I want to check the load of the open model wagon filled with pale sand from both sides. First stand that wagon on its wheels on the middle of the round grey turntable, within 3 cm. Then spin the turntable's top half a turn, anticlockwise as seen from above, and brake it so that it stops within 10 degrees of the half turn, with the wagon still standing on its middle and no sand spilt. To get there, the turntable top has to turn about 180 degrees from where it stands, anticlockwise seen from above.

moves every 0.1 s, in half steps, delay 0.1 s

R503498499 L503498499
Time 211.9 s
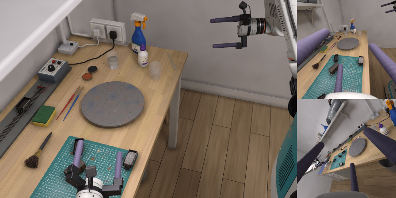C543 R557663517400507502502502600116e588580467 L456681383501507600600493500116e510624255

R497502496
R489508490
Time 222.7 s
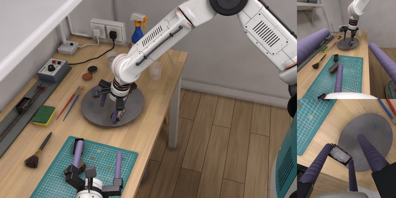C543 R456720464470595512412468534078e554599458 L456681383501507600600493500116e510624255

R475502597e494552551
R478502586499504502500
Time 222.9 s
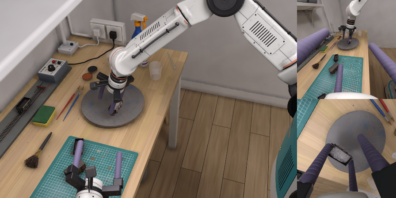C543 R452721476470595512412468535078e553603464 L456681383501507600600493500116e510624255

R482502574
R486502558
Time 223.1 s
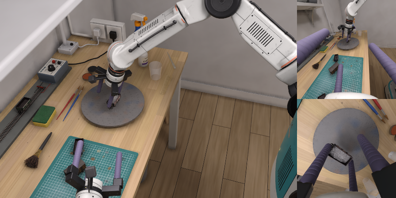C543 R450721485470595512413468537079e554608470 L456681383501507600600493500116e510624255

R489502544502500501500
R494500529
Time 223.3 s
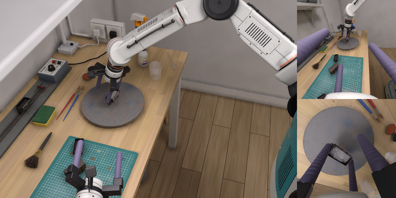C543 R448722491470595512413468537079e554612473 L456681383501507600600493500116e510624255

R496498516
R501498507
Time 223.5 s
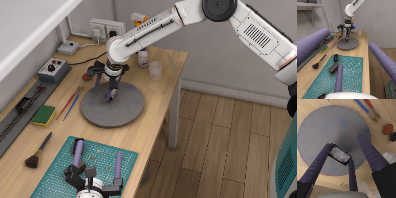C543 R447722494470595512413468537079e553614474 L456681383501507600600493500116e510624255

hold
hold
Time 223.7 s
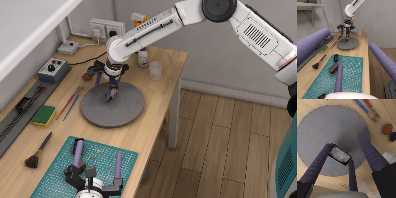C543 R447722494470595513413467537079e553614474 L456681383501507600600493500116e510624255

hold
hold
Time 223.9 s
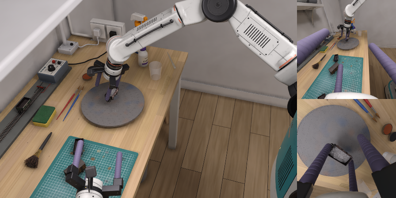C543 R447722494470595513413467537079e553614474 L456681383501507600600493500116e510624255

hold
R501498498
R499498497
hold
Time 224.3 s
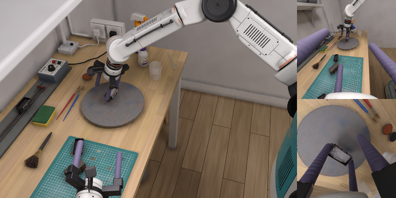C543 R447722494470595513413467537078e553614474 L456681383501507600600493500116e510624255

hold
hold
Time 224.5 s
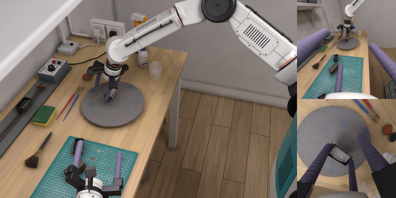C543 R447722494470595513413467537078e553615474 L456681383501507600600493500116e510624255

R503506499
R502516501
R500522500
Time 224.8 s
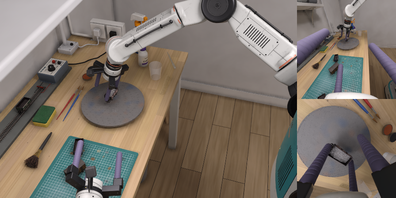C543 R447723494470595513413467537078e552615474 L456681383501507600600493500116e510624255

R500524500
R501522498
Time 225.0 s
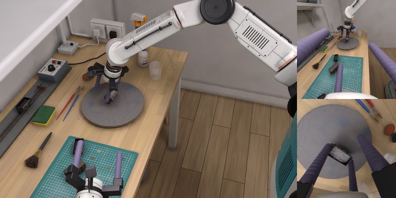C543 R447726494470595513413467537078e551616474 L456681383501507600600493500116e510624255

R501516498
R503508499
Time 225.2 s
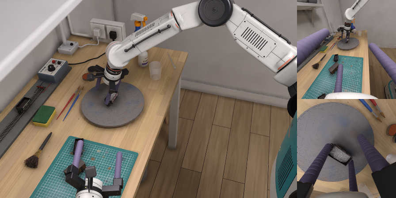C543 R446729494470595513413468537078e550618473 L456681383501507600600493500116e510624255

R503504499500500500519e495516504
hold
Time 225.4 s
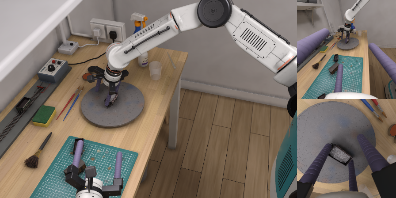C543 R446730494470595513413467537078e550619473 L456681383501507600600493500116e510624255

R502500501
hold
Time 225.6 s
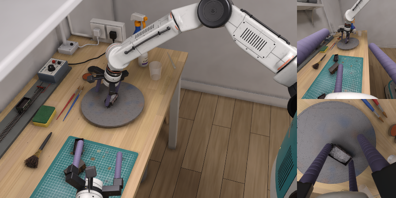C543 R446730494470595513413468537082e550619474 L456681383501507600600493500116e510624255

hold
hold
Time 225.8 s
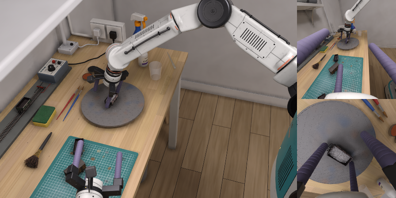C543 R446730494470595513413468537097e550620474 L456681383501507600600493500116e510624255

hold
R503488499
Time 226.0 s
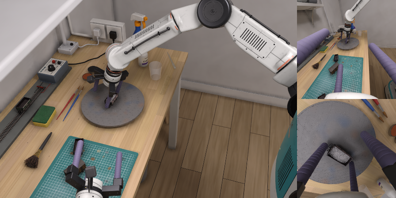C543 R446730494470595513413468537097e550619474 L456681383501507600600493500116e510624255

R503476499
R504460497500502500500
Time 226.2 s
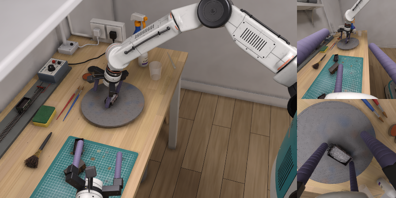C543 R446730494470595513413468537097e550619474 L456681383501507600600493500116e510624255

R502450492499504502496
R497452480496510503500
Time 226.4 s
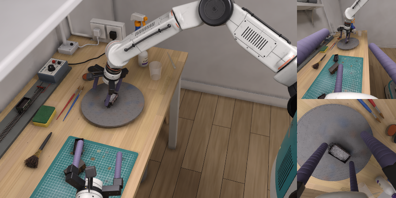C543 R446726493470595513413468537097e551617473 L456681383501507600600493500116e510624255

R492464467493516501460
R488480449490522502460e484494474
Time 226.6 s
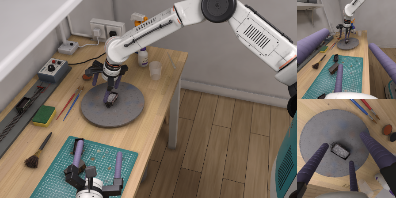C543 R446720491469594513415467541093e552613472 L456681383501507600600493500116e510624255

R484492435488528505460e479496467
R481498427487530504460e475498458
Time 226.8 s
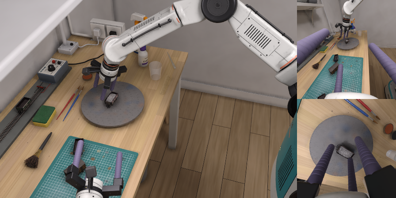C543 R444718486470595512419468549053e551612469 L456681383501507600600493500116e510624255

R483502428487530504462e472500454
R485510438488528505500e472506458
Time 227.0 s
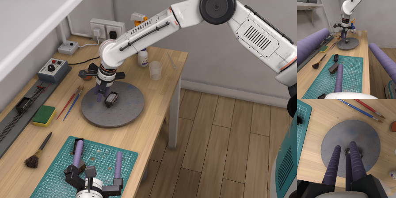C543 R442718478469595510426469559017e549610464 L456681383501507600600493500116e510624255

R488522449488526505500e474514467
R493534465489522503500
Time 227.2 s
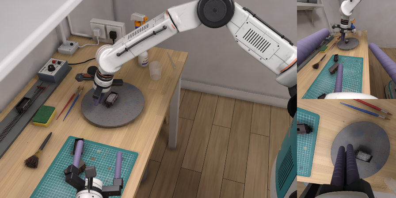C543 R440719471469594510433471569008e546610459 L456681383501507600600493500116e510624255

R497540480492518503500
R499544493495512502500e475526478
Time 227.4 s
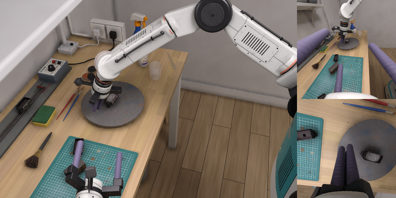C543 R439723466468594509440473576008e544611456 L456681382501507600600493500116e510624255

R503544499496508503500e479526485
R502534501
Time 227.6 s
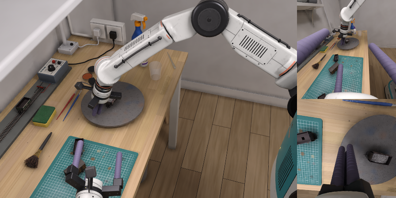C543 R438728465468595508444475579008e541613454 L456681383501507600600493500116e510624255

R504528502
R502516501
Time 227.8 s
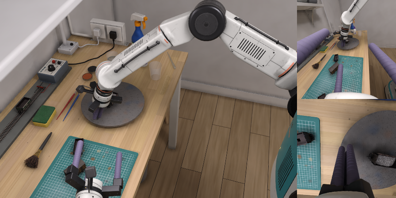C543 R438733465468594508446475580008e540615453 L456681382501507600600493500116e510624255

R503510499
hold
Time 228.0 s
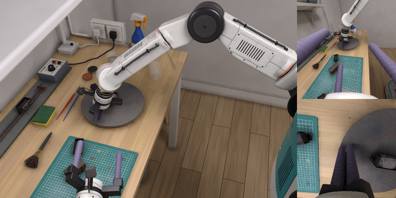C543 R438735465468594508446475580008e539617453 L456681383501507600600493500116e510624255

R504504500
hold
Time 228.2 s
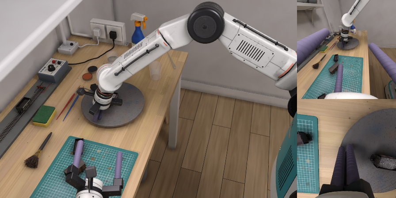C543 R438735465467594508446474580008e539617453 L456681382501507600600493500116e510624255

hold
hold
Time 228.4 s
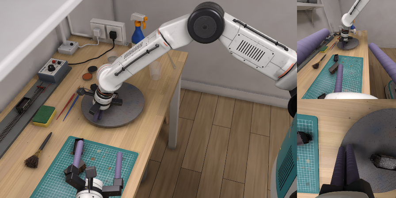C543 R438735465467594508446474580008e539617453 L456681382501507600600493500116e510624255

hold
hold
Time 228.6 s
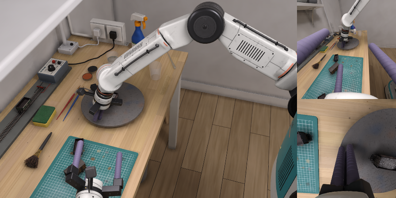C543 R438735465467594508446474580008e539617453 L456681382501507600600493500116e510624255

R510504498
R518504496
R531504491499498497500e500488487
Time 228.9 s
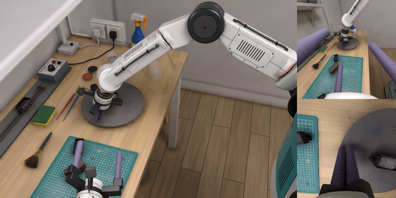C543 R439735465467594508446474580008e539616453 L456681382501507600600493500116e510624255

R545504492e506480485
R561504495500502496500e513472493
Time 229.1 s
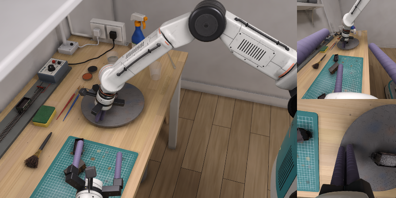C543 R441735464468594508445475580008e540614452 L456681383501507600600493500116e510624255

R576504501500504496500e518464491
R585504514498506495500e522462493
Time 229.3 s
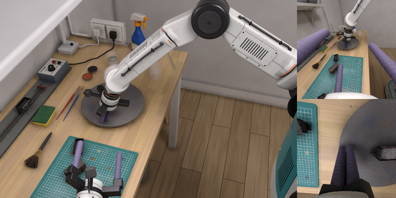C543 R447735463469595508446475580008e542610450 L456681382501507600600493500116e510624255

R588504530498508495500
R582504547499510497500
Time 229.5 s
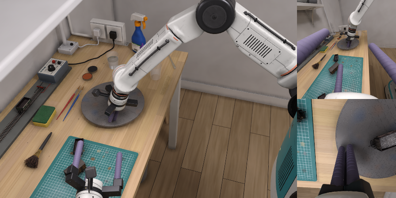C543 R456735464470595508447476582008e545605449 L456681382501507600600493500116e510624255

R574504561499514497500
R561504574498516499500
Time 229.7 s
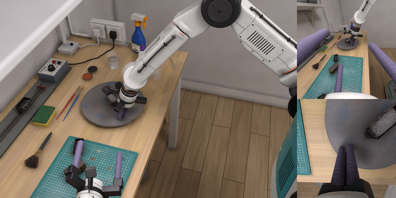C543 R465735469471595509450477584008e548600451 L456681382501507600600493500116e510624255

R545504582500516500500
R531504588500516500500
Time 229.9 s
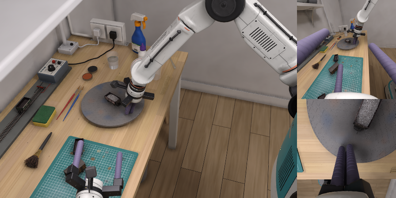C543 R472735477472596510455478587008e552599454 L456681382501507600600493500116e510624255

R516504591502516501500e508520545
R497504593502514501500
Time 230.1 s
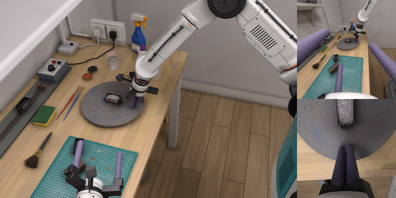C543 R476735486474596512461478589008e554599458 L456681383501507600600493500116e510624255

R483504590501512503500
R469504581501510503500
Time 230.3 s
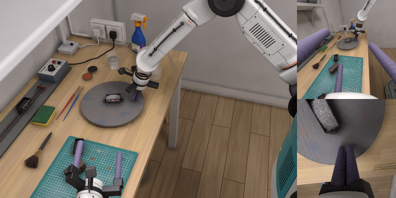C543 R476735496474596514465478591008e555601464 L456681382501507600600493500116e510624255

R458504573503508504500
R454504555503506504500
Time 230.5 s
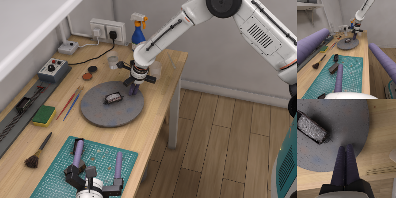C543 R473735506474596515469477592008e554605468 L456681383501507600600493500116e510624255

R456504542502502505500
R461504527502500505500
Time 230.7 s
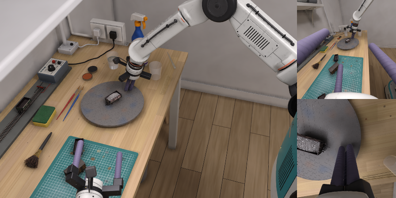C543 R468735512474595516472476593008e552610470 L456681383501507600600493500116e510624255

R468504517
R477504510
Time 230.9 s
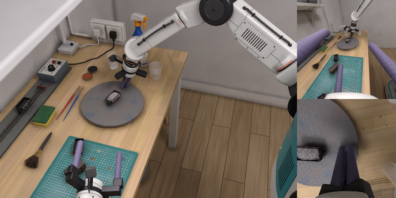C543 R463735516472595517472475593008e551613471 L456681383501507600600493500116e510624255

R487504504
R495504502
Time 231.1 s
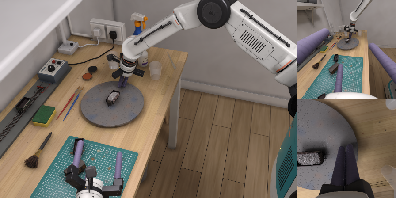C543 R460735517472595517472475593008e550616471 L456681383501507600600493500116e510624255

hold
hold
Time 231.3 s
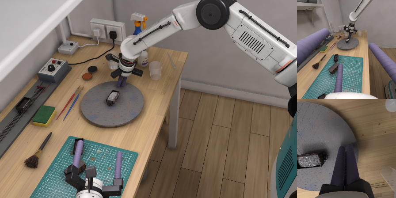C543 R459735518472594517472475593008e550617471 L456681383501507600600493500116e510624255

hold
hold
